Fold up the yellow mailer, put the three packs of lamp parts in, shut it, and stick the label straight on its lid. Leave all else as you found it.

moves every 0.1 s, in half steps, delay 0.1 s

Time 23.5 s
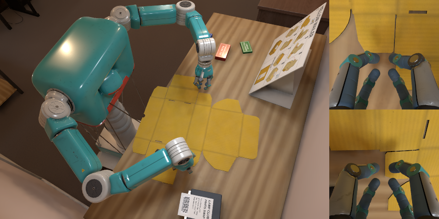C557 R494725327505599517587488548024t500481624i519500623m500519624r481500623e424691298 L521725422495598483413487453025t500519623i519500623m500481623r481500623e505677501

R500532506 L496534494
R500522504 L498524498
R498518502 L498518500
R498518500 L498516500
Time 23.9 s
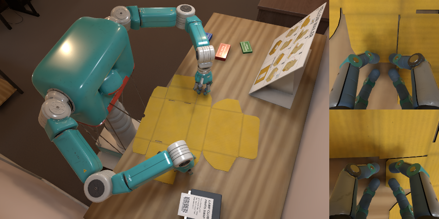C557 R494733328505599517587488548024t500481624i519500623m500519624r481500623e423694300 L520733421495598483413488452025t500519623i519500623m500481623r482500623e504682500

R500516500 L498516500
Lm500499501r498500501
Rt500498501
Lm500499502r497500502
R502512502r499500501 L498514498
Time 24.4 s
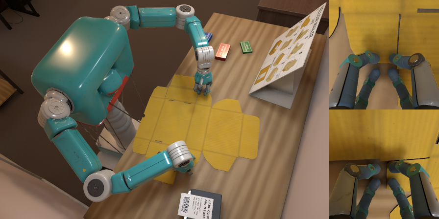C557 R494734328505599516587488548023t500483622i519500623m500519624r482500622e423695300 L520733421496598483413488452024t500519623i519500623m500482622r483500622e504682500

R502508510t500497502 L496508490t500499500
R505504518 L493504482m500498502r496500502
R505504518 L493502482
R503504514t500497502 L494504488m500497502r496500502
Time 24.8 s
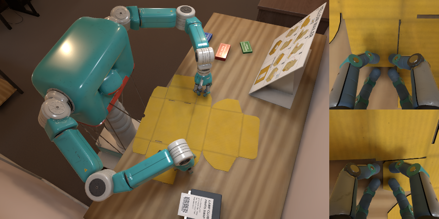C557 R494734330505599516587488548023t500482623i519500623m500519624r482500623e424695300 L520733419496599484413488452022t500518623i518500623m500483623r482500622e504682499

R502506512r499500501 L494504490m500497502r496500502
R502506510504500500500 L494504490496500502500m500497502
R500504506516500495500 L496504494484500505500t500501500r497500502
R500504504530498491500 L498502498470500509500m500498501
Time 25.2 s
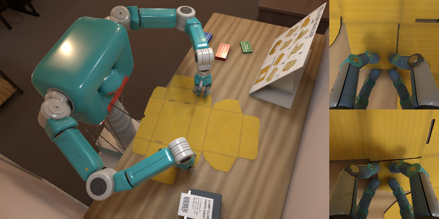C557 R495733331505598517587487547024t500481624i519500623m500519624r480500624e425695301 L519733418495598482413487452024t500518623i518500623m500480624r481500623e505682497

R500504502538498488500 L498502500462500512500
R500504502540498488500 L498504500462502512500
R500504502540498490500r502500499 L498504500462502512500
R500504502538498490500t500498500 L498504498462502512500m500500501r498500501
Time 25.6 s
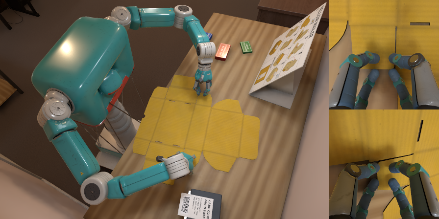C557 R495733330512590542586469542024t500481624i519500623m500519624r479500624e419699299 L519732418489590458415470457026t500519623i518500623m500480624r481500624e502687508

R500504504538498488500r503500499 L498504498462502512500m500501500
R500502504536500489500r504500499 L498502498464502511500
R500492506524498493500r505500500 L496492496476502507500
R500480508512498496500 L496480494m500502500
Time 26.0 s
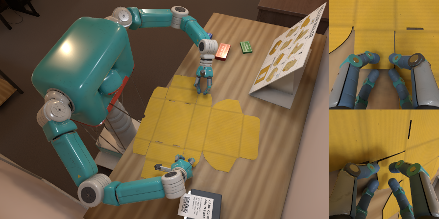C557 R494732330518576562583455532025t500481623i519500623m500519624r479500623e414704298 L520731419483576437417454467026t500519623i518500623m500479623r481500624e496693517

R503468514508498496500t500500501r506500499 L494468488492502502500m500503500r498500500
R503464518510498498500t500501500r508500498 L491464484490502504500m500506499r501500499
R503466524512498498500r509500498 L491466480488502504500m500508498r502500499
R505470528512496498500t500501499r510500497 L489468474488502502500m500510498
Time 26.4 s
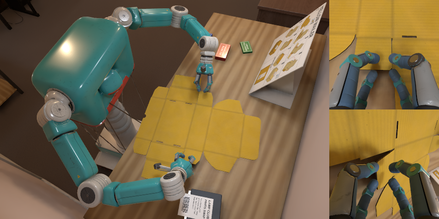C557 R495726331520573566583452529025t500480624i519500623m500519624r477500624e414704298 L520726418482573434418452469031t500519623i518500623m500475625r480500624e496693518

R505474532512496498500r510500498 L485472469488502502500m500510498
R505478536510496498500 L483478467488502504500m500509498
R505484536508498498500 L485482467m500506499
R507490536502498500500t500504500i496500500m500495500r499500503 L485488465t500496500i496500500m500505500
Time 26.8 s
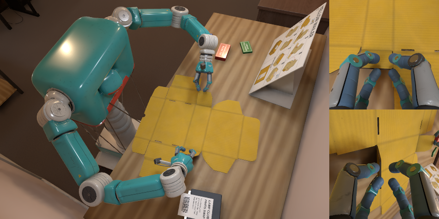C557 R496720336521568570581448526024t500481623i519500623m500519624r491500619e415703299 L518719414482568429419449472021t500519623i518500623m500485622r481500623e497693517

R507498532492498504500t500505500m500494499r497500504 L487496467508502500500t500495500i495500500m500501502
R505504530480498507500t500505500i495500500m500494500r496500505 L487504473520502495500t500495500i495500500
R503514522464500511500t500505500i495500500m500494500r494500505 L491514480536502491500t500495500i494500500m500494503
R503516514451500516500t500505500i500500499m500500499r495500502 L496516488549500486500t500495500i494500500m500496501
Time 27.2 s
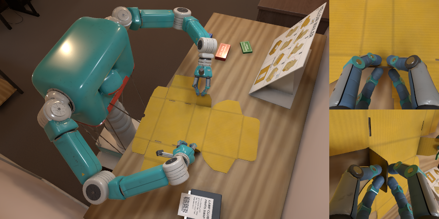C557 R498720341518575564583453532015t500486623i516500623m500514624r490500622e419702300 L516720408482575436417453468012t500514623i514500623m500488622r481500623e500691510

R503508514443500518500t500505500i501500500m500501499 L496508488559498484500t500495500i494500500
R503498516441500516500t500505500 L493496484559500484500t500495500i494500499
R503492516451500514500t500503498i495500498m500494498r506500497 L493492484549500486500t500495500i494500499
R503494514464500509500t500507495i486500493m500485493r515500492 L496494488536500489500t500495500i494500500
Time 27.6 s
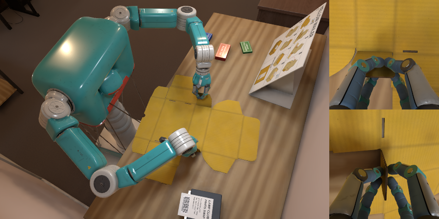C557 R498723343507596526587481546009t500491623i515500623m500514623r486500623e428693303 L516722405492596473413480454011t500508623i508500624m500484623r481500623e505679493

R500496508482500505500t500512491i478500487m500478487r522500486 L498496494518500493500t500498499i498500499m500502499r502500499
R498496504t500509494i487500493m500486492r514500493 Lt500497497i494500496m500506498r506500498
Ri490500495r513500493
Rm500488493 Lt500495498i493500496m500506498r506500498
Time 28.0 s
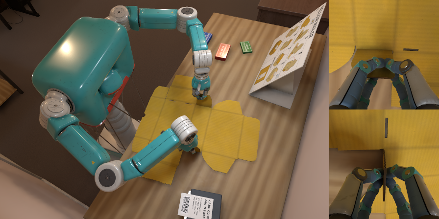C557 R498723344504599515587489548002t500492621i509500620m500508621r492500621e433689306 L516722405496599485413489452008t500507623i507500624m500486623r484500622e506674484

Lt500493497i490500495m500508497r507500497
Lt500489495i484500491m500514493r512500494
Lt500487492i481500488m500516491r514500492
Lr513500493
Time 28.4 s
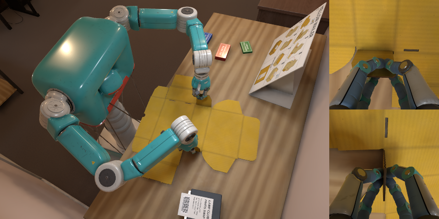C557 R499722344504599515587489548002t500492621i509500621m500508621r492500621e433689306 L516722405496599485413489452004t500506623i506500623m500489622r488500621e506674484

hold
Lr511500494
Ri490499494r513499493
R494498502500506500500i490499494r513499493 L506496498500506500500
R490498504500512500500i490499494r513499493 L514496495500512500500
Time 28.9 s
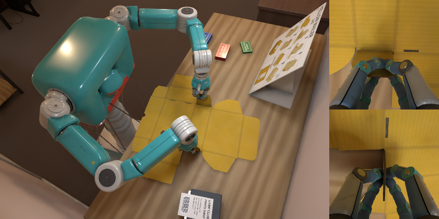C557 R498722344504599515587489547003t500492621i509500621m500508621r492500621e433689306 L516722404496599485413489453003t500506623i506500623m500489622r489500621e506674485

R486496507500518500500i490499494r513499492 L522498493500518500500
R484496511500522500500i490498494r513498492 L528498493500522500500
R483498515500524500500i490498494r513498492 L532498493502524500500
R483498519500526502500i490498494r513498492e494504496 L536496491500526498500
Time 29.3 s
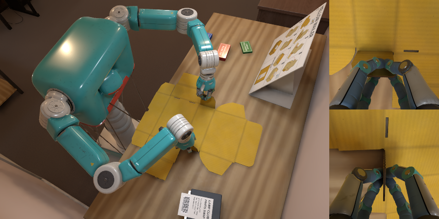C557 R496722346507599514593489534003t500492621i509500621m500508621r492500621e432691305 L521722403493599486407488465003t500506623i506500623m500489622r489500621e506674482

R481496521500528502500i490498494r513498492e494494492 L536496489500530498500
R479496523500530500500i490498494m499487493r513498492e494488488 L534496489500530500500
R481496523500526500500i490498494m499487493r513498492e496494492 L526498489500526500500
R485498521500522500500i490498495m499487493r513498492 L522498491500522498500
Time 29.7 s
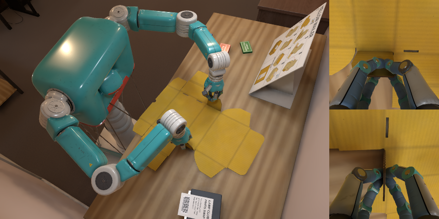C557 R492723350509599512598489514003t500492621i509500621m500508621r492500621e430690304 L529722401490599487402488486003t500506623i506500623m500489622r489500621e505673475

R489496516500516500500i490498494r513498492 L516496493500516498500
R493498514498510502500i490497494m499487492r513497492 L506496494502510498500
R507498518492504508500i490497494m499487492r513497492e527480519 L489496486510504492500
R521498525487500515500i490497494m499487492r513497492e547460534 L477498477515502485500
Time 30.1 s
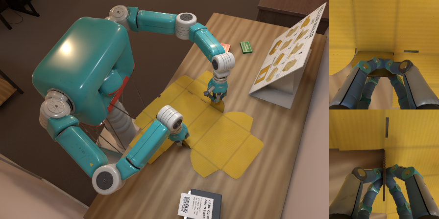C557 R490723354509599510599490503003t500492621i509500621m500508621r492500621e431690304 L532722399491599490401490496003t500506623i506500623m500489622r489500621e504672470

R525502527487500513500i490497495m499487493r513497492e548468540 L473504473513500487500t500488493
R523506525490500508500t500506497i492498496m499490495r510498494 L475506475508500492500t500490494i485500490m500512493r509500495
R513506517t500502499i497499498m500496498r504499498 L483506483504500496500t500496498i494500497m500504498r503500499
Rt500499500i499500499m500499499r501500500 Lt500500499i500500499m500499500r499500500
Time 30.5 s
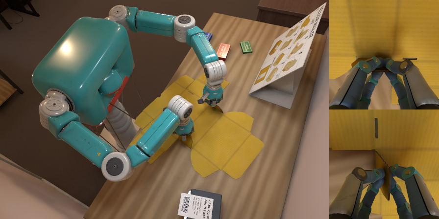C557 R495723359500600501600500503004t500493621i511500622m500510623r491500621e439684312 L528722395500600499400500496005t500507624i507500624m500489621r489500620e503670464

Rt500497500i500500498m500500498r499500500 L494502494t500501499i501500499m500498500r498500500
R500500502t500496500i502500498m500501498r497500500 Lt500502499i502500499m500497500r496500500
Rt500495500i503500499m500502499r496500500 Lt500503499i503500499m500496500r495500500
Rt500491501i507500500m500506500r491500501 Lt500511499i513500499m500489501r487500502
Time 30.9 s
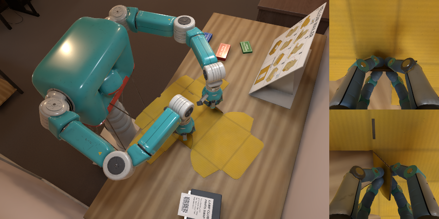C557 R495724359501600501600499504010t500490621i513500621m500513622r489500621e440684313 L527723394499600499400499496010t500510623i509500624m500487621r486500620e502670462

Ri509500502m500508501r490500502 Lm500487502r490500503
Rt500495501i505500502m500506501r490500502 Lt500507500i508500500m500488502r495500502
Ri501500501m500503501r493500502 Lm500491501r500500501
Rt500498501r499500501 Lm500500501
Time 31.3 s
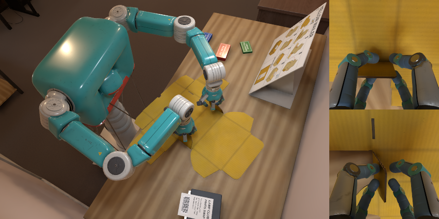C557 R495724359501600501600499504024t500482622i521500623m500519623r479500623e440684313 L527723394499600499400499496033t500520623i520500623m500474623r476500623e502671463

Ri499500500r502500500 Lm500506500
Lt500499500m500508499
Rt500499501 Lm500506499r502500500
R502498504502500498500t500494501i505500501m500505500r497500500 L496496498498500502500t500506500i506500500m500497500r495500501
